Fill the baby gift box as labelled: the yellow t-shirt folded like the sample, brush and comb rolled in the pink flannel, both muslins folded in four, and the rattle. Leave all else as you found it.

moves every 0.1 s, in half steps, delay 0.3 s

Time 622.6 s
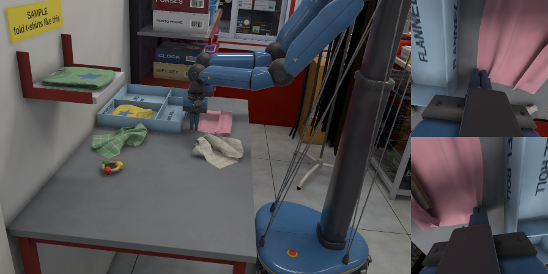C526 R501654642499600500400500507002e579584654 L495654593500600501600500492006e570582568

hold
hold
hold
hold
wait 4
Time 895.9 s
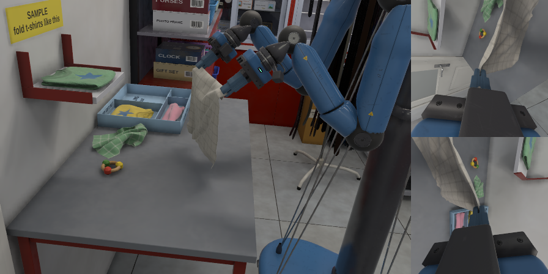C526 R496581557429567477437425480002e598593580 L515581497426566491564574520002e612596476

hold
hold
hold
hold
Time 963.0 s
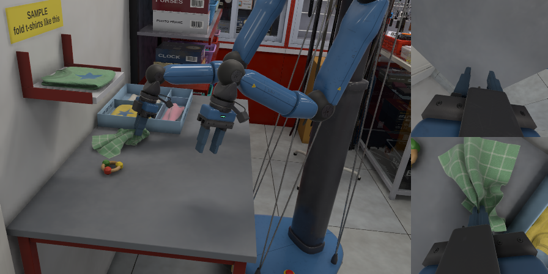C526 R442648560473594479440500580004e531586604 L506622485477596487583526550040e591593516

hold
hold
hold
R511500499501500499500
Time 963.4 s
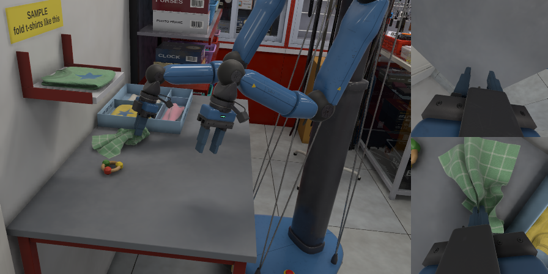C526 R442648560473594479440500580003e531586604 L506622485477596487583526550040e591593516

R524498497503500497500
R534498496503500497500
R539498492503500497500
R543498491504500496500
R545498492504500496500
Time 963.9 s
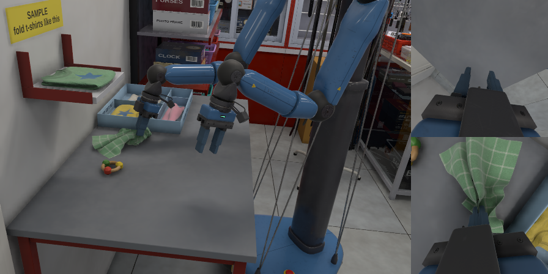C526 R445648559474594480440500580003e533587605 L506622485477596487583526550040e591593516

R546498491503498494500
R548500492504500493500
R549498491505500494500
R549500491504500496500
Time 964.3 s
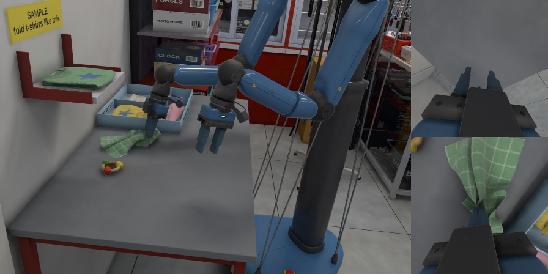C526 R456648557477596483440500580003e540590606 L506622485477596487583526550040e591593516

R549500488503500494500
R550500489503500494500
R553500486505500494500
R557500485505500494500
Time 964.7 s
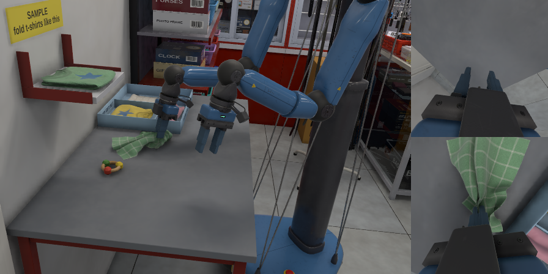C526 R465648555480597486440499580003e545592606 L506622485477596487583526550040e591593516

R560498482504500493500
R563500481504500493500
R564500480505500491500
R566500481505500491500
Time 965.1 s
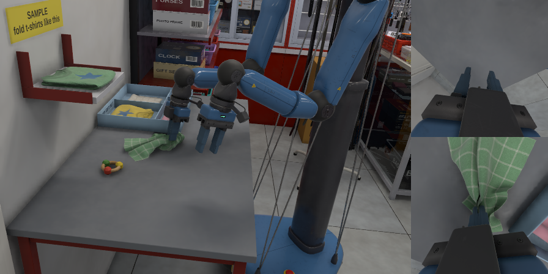C526 R479648552485598489440499580003e551593607 L506622485477596487583526550040e591593516

R564500480504500493500
R561500480505500494500
R560500482505498494500
R560500482505500491500
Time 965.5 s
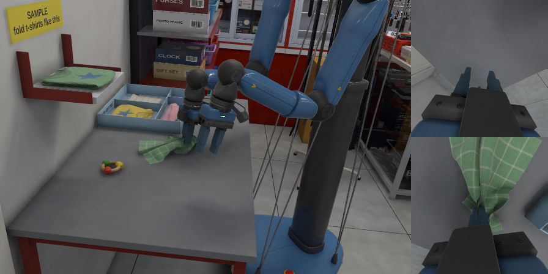C526 R491648548490599493440500580003e555594608 L506622485477596487583526550040e591593516

R554500482504500493500
R550500483503500494500
R546500485503500494500
R539498487504500496500
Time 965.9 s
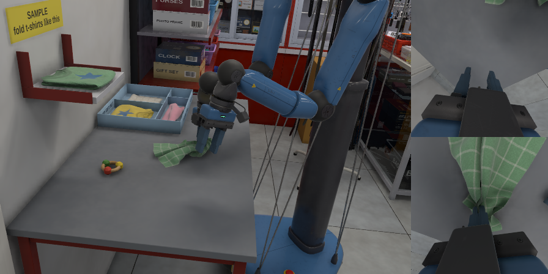C526 R505648543495600497440499580003e558594608 L506622485477596487583526550040e591593516

R532498489504500496500
R525500490
R514500497
hold
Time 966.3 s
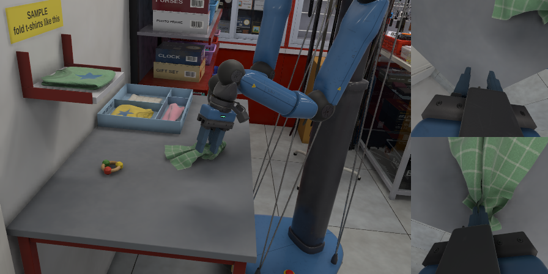C526 R516648540498600500440499580003e560595607 L506622485477596487583526550040e591593516

hold
hold
R500500500500500500512 L499500501
R501498499500500500527
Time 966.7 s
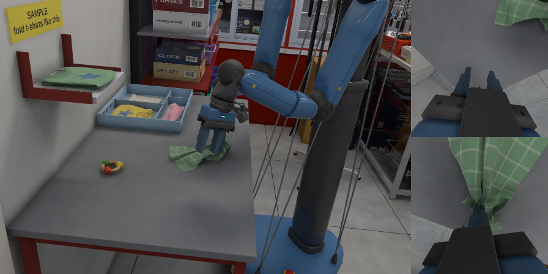C526 R518648539499600500440499580003e560595607 L506622485477596487583526550040e591593516

L499500501
R500498500500500500540 L497502503
R500498500500500500532 L497502503
R500496500 L497500503
R499486501500496500500 L497502503
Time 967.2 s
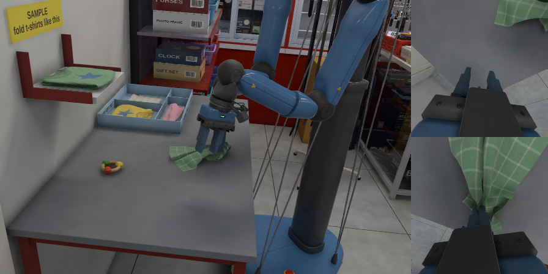C526 R519647539500600500440500580012e560595607 L506622486477596487583526550040e591593516

R499476501500494500500 L496502504
R497466503500492500500 L496502504
R494460503500488500500 L496502504
R494464503501486499500 L496502504
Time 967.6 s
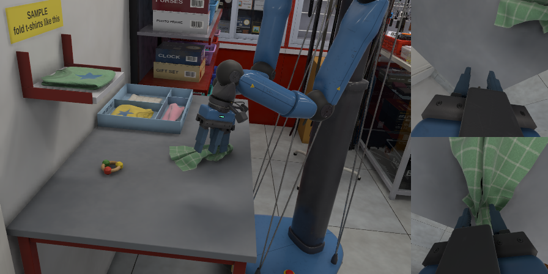C526 R518646539500600500439500579044e560595607 L505623486477596487583526550040e591592516

R493474505501484499500 L495502506
R489486506500482500500 L493504510
R483496506500480500500 L492508515501500499500
R475500507500476500500 L491510519503500494500
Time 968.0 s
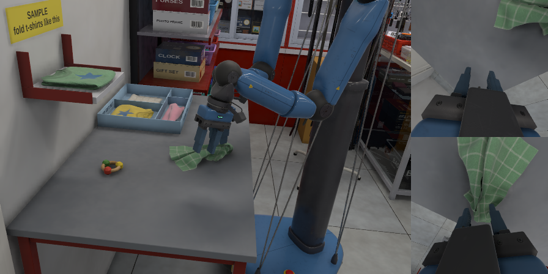C526 R517638539500600500432500573044e559594606 L504624487477596487583526550040e590592517

R467502510500472500500 L489512527504500493500
R458504510500468500500 L486516533504500493500
R454504509500466500497 L483518536505500491500
R450504511500464500500 L483520539507502490500
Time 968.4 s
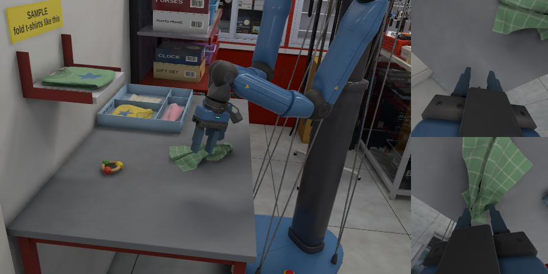C526 R514637541500600500421500562044e558594605 L503625490479597487583524550040e588592517

R448504512500464500500 L484520542507502490500
R448506512500464500500 L482522543507500490500
R447506511500466503500 L482522543507500490500
R448506510500468503500 L485524540507500490500
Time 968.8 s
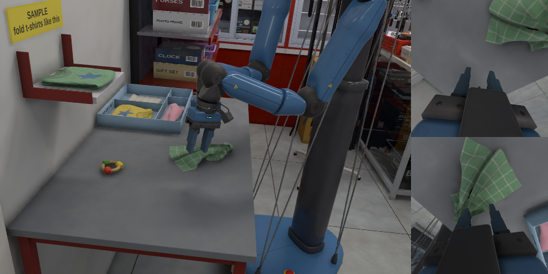C526 R503638543500600500408500539044e554593603 L499629498486599491585516550040e584590518

R452506511500470500500 L485524538508500491500
R458508508500474500500 L487524532507500493500
R465508506500480500500 L490522529504502496500
R473508506501486501500 L493522523503502497500
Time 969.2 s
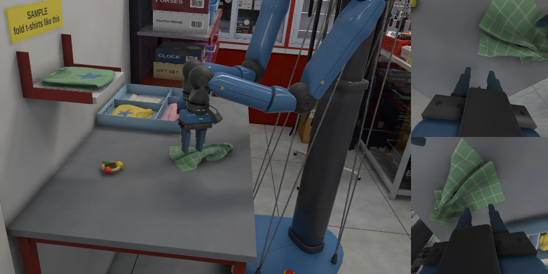C526 R492639546500600500401500513041e548592601 L495635508494600496586507551040e577588519

R480508504500492503500 L495522514503500497500
R487512502499496501500 L496522510
R493518502 L499524507
R494524500 L499524504
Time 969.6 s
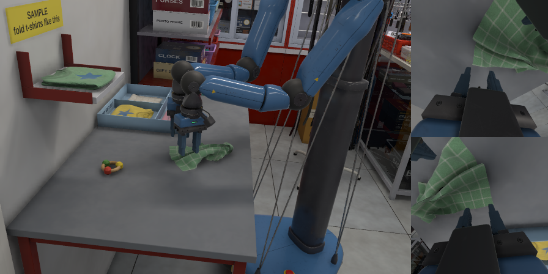C526 R483641547501600500400501497041e543590599 L493640514499600500586501550040e573586521

R496526502 L500524503
R497522500 L499520501
R497518500 L499516501
R500510500
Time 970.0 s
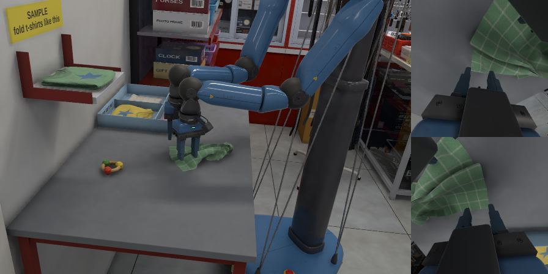C526 R481645548500600500400500495041e542589599 L492646516500600500586500550040e572585521

hold
hold
hold
hold
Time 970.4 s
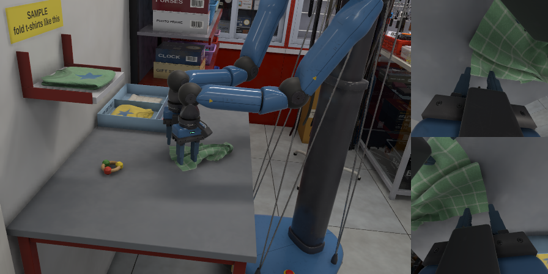C526 R481649548500600500400500495041e542589599 L492649516500600500586500550040e572585521

hold
R500504500 L500504500
R500510500 L501510501
R501512501 L501514501
R501514501 L501514499
R501514501 L501512499
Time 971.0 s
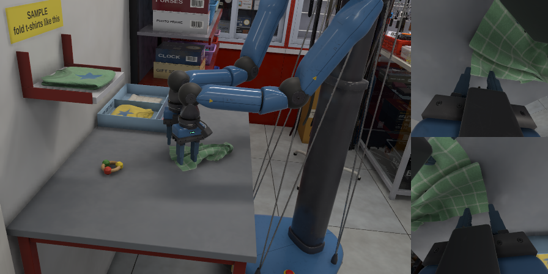C526 R481650548500600500400500495041e542589599 L492650516500600500586500550040e572585521

R500512500 L500514500
R503512500 L501512501
R503510500 L500508500
R500504500
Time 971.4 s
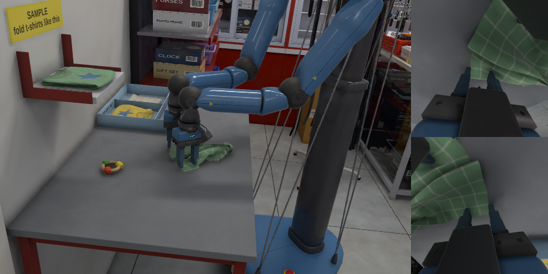C526 R481653548500600500400500495041e542589599 L492653516500600500586500550040e572585521

R500502500500500500497
hold
hold
R500502500500500500496
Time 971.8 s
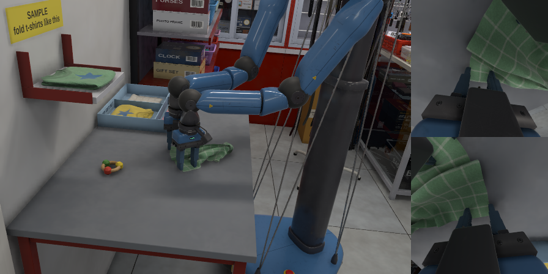C526 R481654548500600500400500495041e542589599 L492654516499600500586500550040e571585521

hold
R500502500500500500503
hold
hold
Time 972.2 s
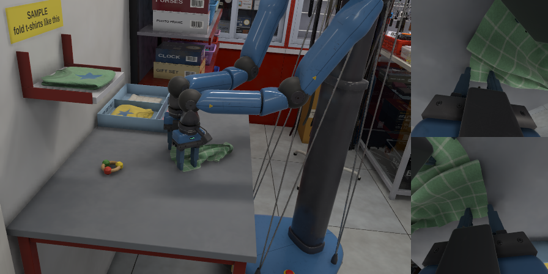C526 R481654548500600500400500495037e542589599 L492654516500600500586500550040e571585521

R500502500500500500490
R500502500500500500497
hold
hold
hold
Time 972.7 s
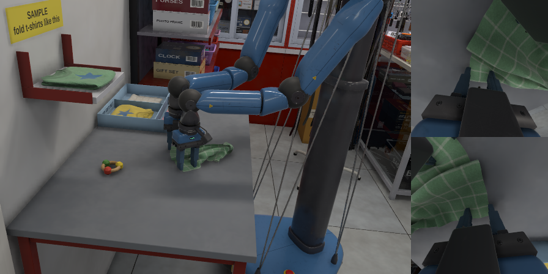C526 R481654548500600500400500495040e542589599 L492654516500600500586500550040e571585521

hold
hold
hold
L501502501500500500497
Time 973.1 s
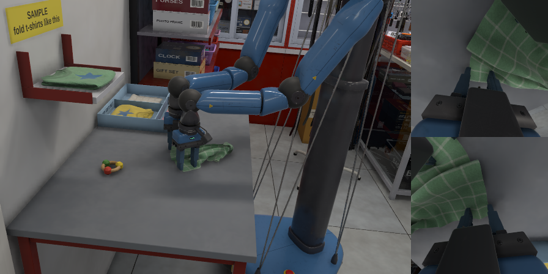C526 R481654548500600500400500495037e542589599 L492654516500600500586500550040e571585521

hold
R501502501
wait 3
R500502500500500500496 L500502500500500500497
hold
hold
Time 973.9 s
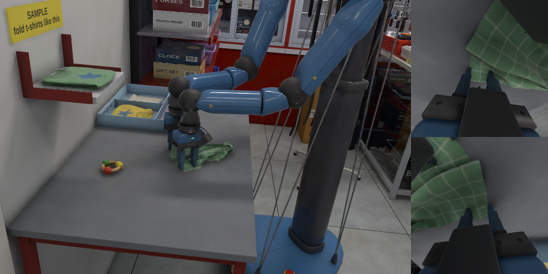C526 R481654548500600500400500495037e542589599 L492654516500600500586500550037e572585521

hold
hold
hold
R501502501500500500497 L500502500500500500497
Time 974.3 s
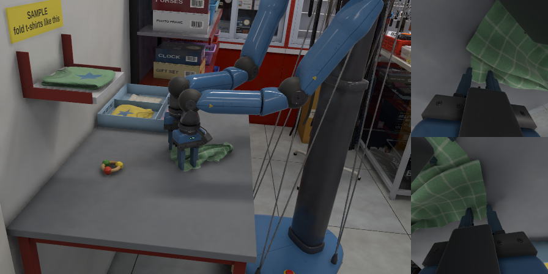C526 R481654548500600500400500495033e542589599 L492654516500600500586500550034e572585521

L501502501500500500497
hold
hold
hold
hold
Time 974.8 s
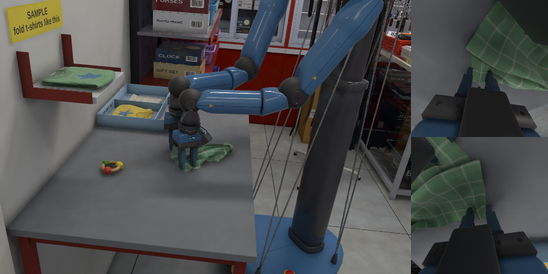C526 R481654548500600500400500495030e542589599 L492654516500600500586500550031e572585521

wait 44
R500502500500500500497 L501502499500500500496
hold
hold
hold
hold
hold
R501502501500500500496 L500502500500500500495
hold
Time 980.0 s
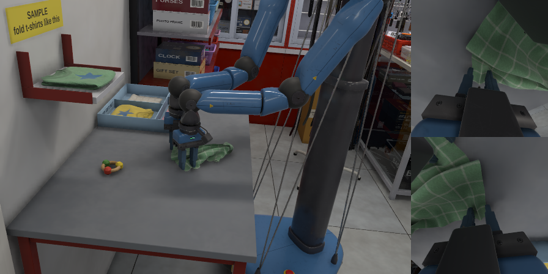C526 R481654548500600500400500495027e542589599 L492654516500600500586500550027e572585521

hold
hold
R500502500500500500495 L501502501500500500495
hold
hold
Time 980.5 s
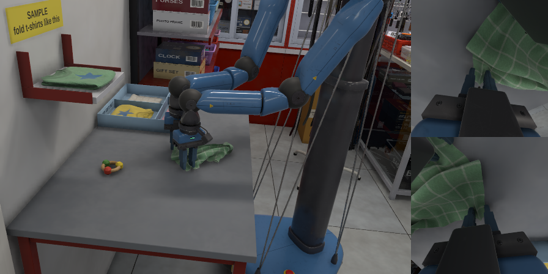C526 R481654548500600500400500495023e543590599 L493654516500600500586500550023e572585521

hold
R501502499500500500494 L500502500500500500495
hold
R501502501
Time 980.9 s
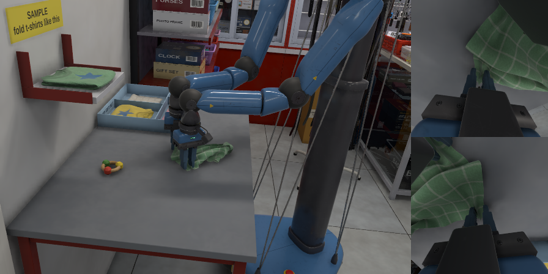C526 R481654548500600500400500495018e543590599 L493654516500600500586500550018e572585521

hold
R500502500501500499494 L500502500500500500494
R500502500501500499494 L501502501500500500494
R500502500500500500495 L500502500500500500495
hold
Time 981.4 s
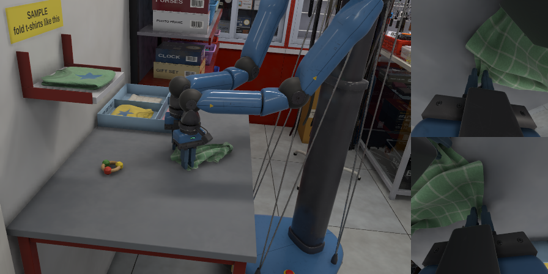C526 R482654548500600500400499495012e543590599 L493654516500600500586500550013e572585521

hold
hold
hold
hold
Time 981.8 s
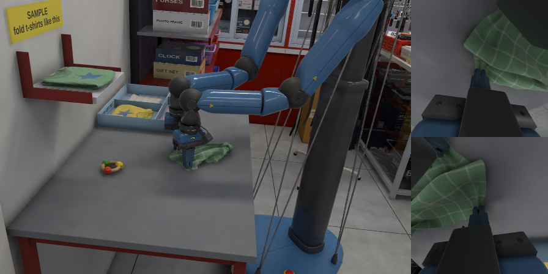C526 R482654548500600500400500495003e543589599 L493654517500600500586500550002e572585521

hold
L501502499
hold
hold
L501502501
hold
R501502501
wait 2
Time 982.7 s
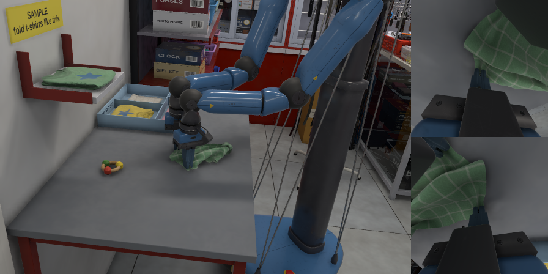C526 R482654548500600500400500495002e543590599 L493654517499600500586501550002e572585521

R501494501 L500494497
R502484504499500501500 L500484494500502500500
R502474504500500503500 L500474494499504501500
R502470504500498503500 L500470494497504503500
R502466504500498503500 L501468493497504503500
R502466507500498503500 L500466492499506504500
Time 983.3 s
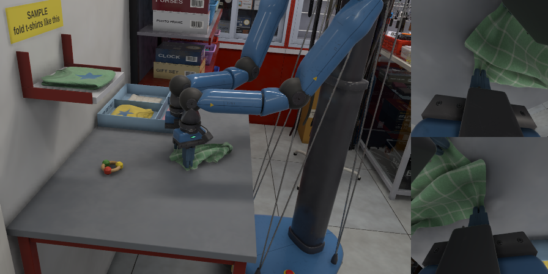C526 R482653548499600500400499495002e544590600 L493653516499600500587501550002e572586521

R502464507502498504500 L498464490499506504500
R499464507500498506500 L498462490497506503500
R497462506497498506500 L497462492496508504500
R499460507499498507500 L497462492497510506500
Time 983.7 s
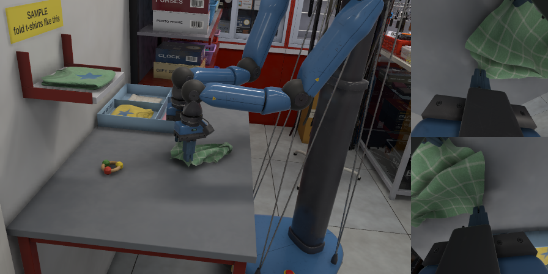C526 R482645550497600500400497493002e546591602 L493645514496600498589504546002e575587521

R498458509499496510500 L495458490498512509500
R498456509498496511500 L494454489496514513500
R498454509495496514500 L492454488495514514500
R498452509495496514500 L491452486495516514500
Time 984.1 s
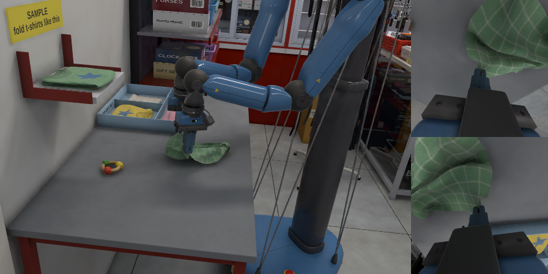C526 R482636551491600499401491492002e548592603 L492636512492600497591509540002e576587521

R496450510495496514500 L488450486495518514500
R493450507494496516500 L488450486495518514500
R495452506494498516500 L490452488497516516500
R495452506495498517500 L488452489495514517500
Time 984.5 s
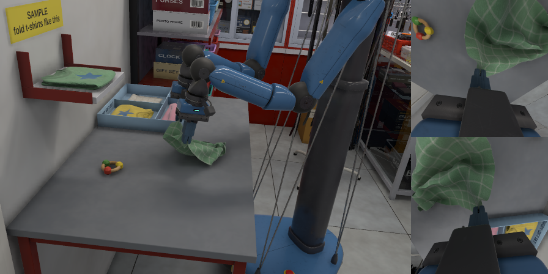C526 R481627553482598495402482489002e550593605 L490627510482598495594519530002e578588520

R495452506495498517500 L487452488497512516500
R494454503495498514500 L487454488497512516500
R493456502496500513500 L485454489497510516500
R492454500496502513500 L481454491498508514500
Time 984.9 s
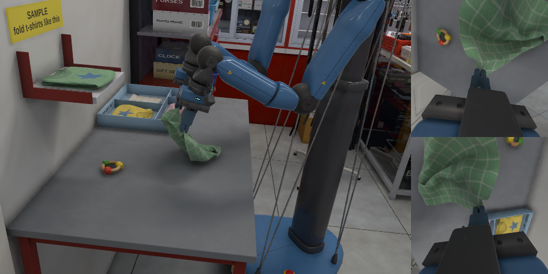C526 R480616555470595491406469488002e553594607 L487616507469595495593531517002e580589519

R490452502495502514500 L477452490499508516500
R487452502497504516500 L475452488499508516500
R486452501497506516500 L474452490499508516500
R486452501495506514500 L470452492499508516500
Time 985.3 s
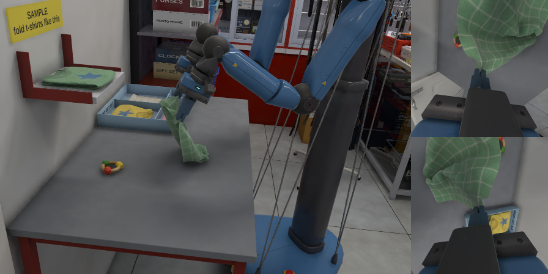C526 R479605555460591487410459489002e553594608 L484605505458591496590542509002e579588518

R485452502494504516500 L470452492499508516500
R482454502495506517500 L470452492499508516500
R482456502497506516500 L470456494499506516500
R485460502496506513500 L471460493499506513500
